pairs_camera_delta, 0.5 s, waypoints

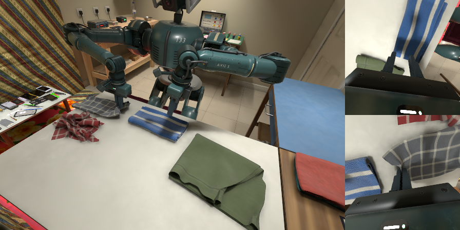R -256 -47 787, -14 76 64, -93 -32 18, 3. L 0 -22 631, -22 75 63, 37 -53 76, 35. Base. Camera 1275, 7 -78 -62

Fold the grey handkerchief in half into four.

R: position x=-38 y=-41 z=-16 rotation rx=-2.8 ry=+5.0 rz=-6.6 grip=+1 | L: position x=+0 y=+0 z=+0 rotation rx=+0.0 ry=+0.0 rz=-0.2
